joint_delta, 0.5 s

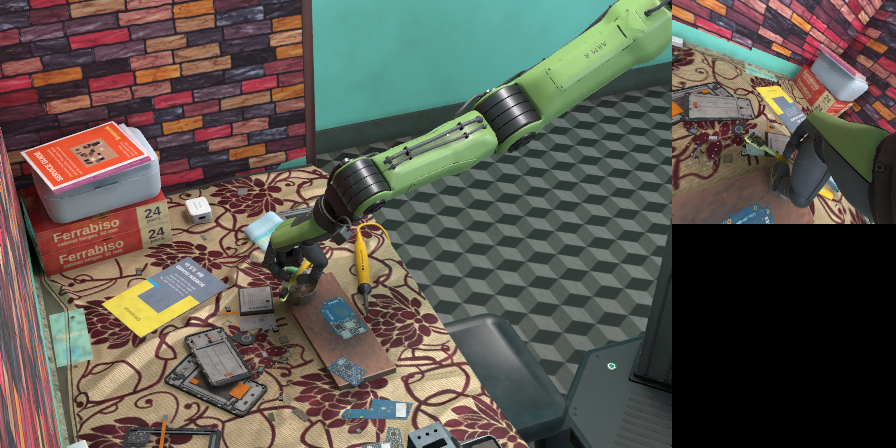R joints 38 41 47 -71 63, 536 -632 55, 5 1 -100, 11 -99 0, 2, tips 18 34 106, 19 57 108, 7 45 63, -10 42 56. Torso joints 655. Camera 1611 -29 1099, -72 -35 -60, -43 90 -1

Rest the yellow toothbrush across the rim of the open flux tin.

R501493467543480498t500505498i501494497m500500500r500500500
